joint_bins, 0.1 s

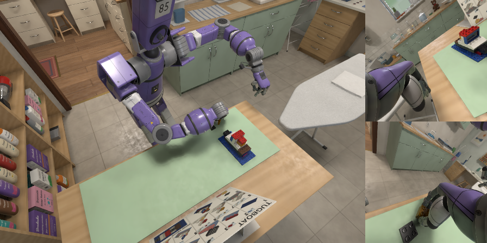R joints 77 2 -66 83 74 -76 -43, 391 170 891, 0 0 -100, -36 93 0, 26, tips 15 25 124, 24 65 125, 6 66 125, -10 41 62. L joints 140 87 -121 108 83 -48 11, 480 391 1000, 0 0 -100, -98 22 0, 0, tips 21 -44 80, 18 -45 123, 6 -43 74, -10 -40 66. Torso joints 451. Base. Camera 733 -429 1729, -45 42 -79, 71 71 -3

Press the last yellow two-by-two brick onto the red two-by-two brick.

128 128 128 128 128 128 128 30 128 128 128 128 128 128 128 128 128 128 128 127 128 128 128 128 128 128 128 0 128 128 128 128 128 128 128 128 128 128 128 128 128 128 128 128
